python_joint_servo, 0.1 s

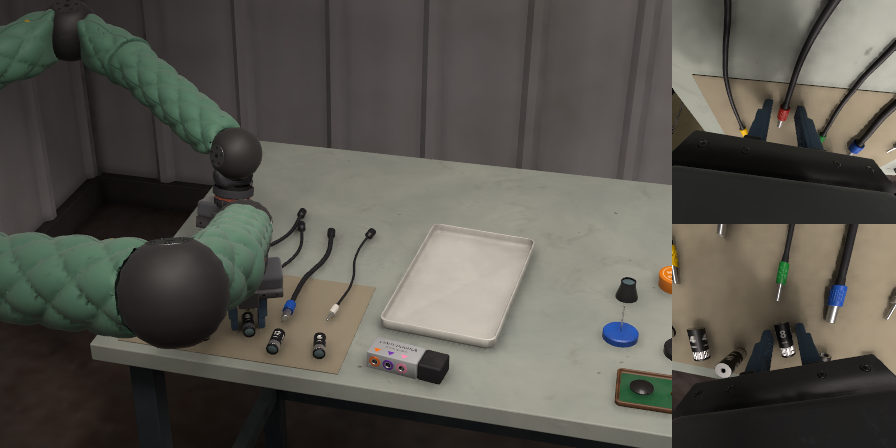R joints -31 111 19 134 95 -53 -8, 554 -361 817, 13 22 -97, 86 -51 0, 32. L joints 97 11 -101 101 108 -73 113, 613 -214 817, -23 -12 -97, 46 -89 0, 32. Torso joints 510. Camera -256 -1622 1847, 54 68 -50, 78 -62 -1
right.servo_j([-0.548, 1.932, 0.324, 2.336, 1.660, -0.924, -0.147])
right.gripper.move(0.032)
left.servo_j([1.686, 0.184, -1.761, 1.754, 1.889, -1.271, 1.973])
left.gripper.move(0.032)
torso.move(0.510)

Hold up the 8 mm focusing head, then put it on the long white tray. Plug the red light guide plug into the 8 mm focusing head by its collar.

right.servo_j([-0.547, 1.931, 0.324, 2.335, 1.663, -0.925, -0.150])
right.gripper.move(0.000)
left.servo_j([1.685, 0.183, -1.762, 1.752, 1.890, -1.272, 1.971])
left.gripper.move(0.000)
